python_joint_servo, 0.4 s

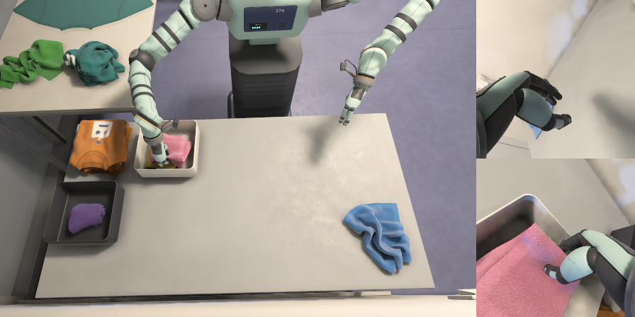R joints 49 63 -24 82 94 -100 51, 569 -402 829, -34 1 -94, 94 -3 -34, 8, tips 15 33 102, 18 54 106, 3 53 106. L joints 145 86 -147 129 44 -25 88, 506 232 943, 19 -8 -98, -89 41 -21, 28, tips 12 -19 104, 18 -60 105, 3 -60 105. Torso joints 175. Base. Camera 1045 -122 1797, -42 -1 -91, 3 100 -3
right.servo_j([0.860, 1.107, -0.420, 1.437, 1.641, -1.748, 0.882])
right.gripper.move(0.008)
right.move_thumb(0.015, 0.033, 0.102)
right.move_index(0.018, 0.054, 0.106)
right.move_middle(0.003, 0.053, 0.106)
left.servo_j([2.527, 1.499, -2.561, 2.256, 0.762, -0.443, 1.543])
left.gripper.move(0.028)
left.move_thumb(0.012, -0.019, 0.104)
left.move_index(0.018, -0.060, 0.105)
left.move_middle(0.003, -0.060, 0.105)
torso.move(0.175)
base.move(0.000, 0.000, 0.000)

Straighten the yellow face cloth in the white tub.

right.servo_j([0.847, 1.110, -0.420, 1.439, 1.657, -1.750, 0.882])
right.gripper.move(0.000)
right.move_thumb(0.014, 0.046, 0.097)
right.move_index(0.017, 0.041, 0.101)
right.move_middle(0.004, 0.046, 0.102)
